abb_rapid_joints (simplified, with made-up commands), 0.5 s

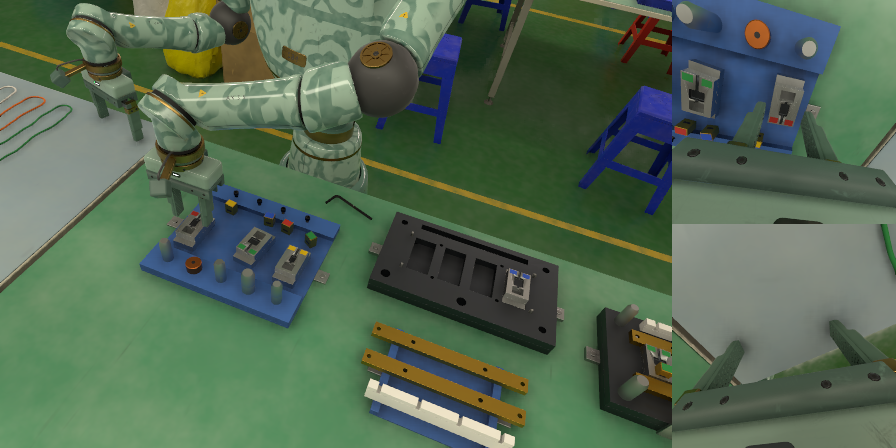R joints 5 -1 14 102 130 131 118, 359 -310 13, 0 0 -100, 0 -100 0, 110. L joints 68 13 -94 74 94 -88 107, 463 49 59, 0 0 -100, 29 -96 0, 46. Torso joints 431. Base. Camera 794 529 644, -59 -35 -73, -60 80 11
T_ROB_R: MoveAbsJ [5.5,-1.4,13.8,102.3,130.4,131.1,118.1], v10, fine, tool0;
T_ROB_R: g_MoveTo 110.0;
T_ROB_L: MoveAbsJ [68.0,13.3,-94.0,73.8,94.3,-88.3,107.0], v10, fine, tool0;
T_ROB_L: g_MoveTo 46.5;
Set_torso [430.6];
Set_base [0.0,0.0,0.0];

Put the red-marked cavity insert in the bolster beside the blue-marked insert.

T_ROB_L: MoveAbsJ [65.1,11.7,-94.2,69.2,91.2,-84.9,103.7], v60, fine, tool0;
Set_base [0.1,-0.1,0.0];
